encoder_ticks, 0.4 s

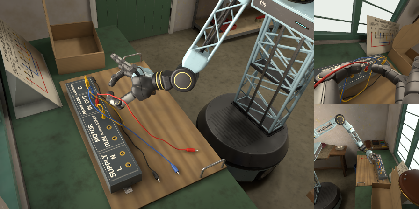R joints -21 61 -12 94 72 -46 53, 928 -21 176, 69 -61 -39, -57 -79 24, 22, tips 0 -24 158, 30 125 157, 0 22 160, -30 124 157. Torso joints 615. Camera 1213 661 847, -42 -57 -71, -84 53 7
1811,2746,1915,3116,2863,1520,2649,22,0,-24,158,30,125,157,0,22,160,-30,124,157,615

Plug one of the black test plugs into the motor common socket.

1828,2710,1855,3221,2605,1564,2598,23,0,-25,158,30,125,157,0,22,161,-30,124,157,615
